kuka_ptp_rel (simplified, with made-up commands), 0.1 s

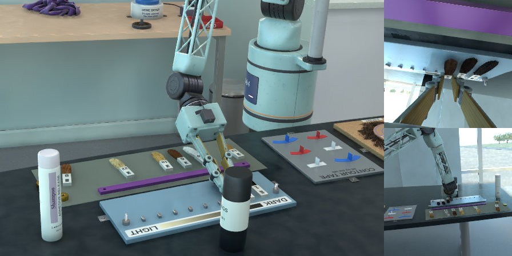R joints -43 59 102 114 50 19, 561 808 50, -11 85 -52, -99 -13 0, 23. Torso joints 161. Camera 1170 2195 839, -31 -87 -39, -95 32 5

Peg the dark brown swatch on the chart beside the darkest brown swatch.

PTP_REL {A1 -0.01, A2 0.21, A3 -0.01, A4 0.19, A5 0.09, A6 -0.28}
GRIP(21.5)
